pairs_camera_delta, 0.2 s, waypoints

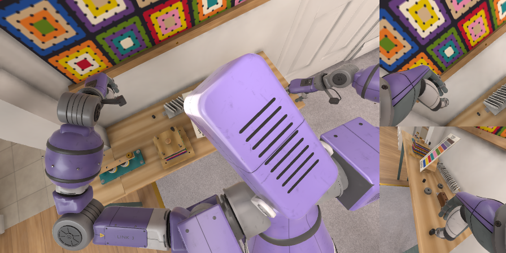R 452 -123 882, 15 33 93, -93 -28 25, 28, tips 15 25 124, 23 68 126, 6 69 125, -10 40 66. L -242 -103 644, 9 18 98, 34 92 -20, 11, tips 14 -34 124, 23 -60 125, 7 -60 125, -10 -40 66. Base. Camera 926, -16 -33 -93

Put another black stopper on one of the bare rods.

R: position x=+11 y=+5 z=+19 rotation rx=+0.2 ry=+0.3 rz=+0.0 grip=-1 thumb thumb_x=+0 thumb_y=+0 thumb_z=+0 index index_x=+1 index_y=+1 index_z=+0 middle middle_x=+0 middle_y=-1 middle_z=+0 ring ring_x=+0 ring_y=+0 ring_z=+0 | L: position x=+0 y=+0 z=+0 grip=-1 thumb thumb_x=+0 thumb_y=+0 thumb_z=+0 index index_x=+0 index_y=+0 index_z=+0 middle middle_x=+0 middle_y=+1 middle_z=+0 ring ring_x=+0 ring_y=-1 ring_z=-1 | base forward=+0 left=+0 turn_left=+0.0
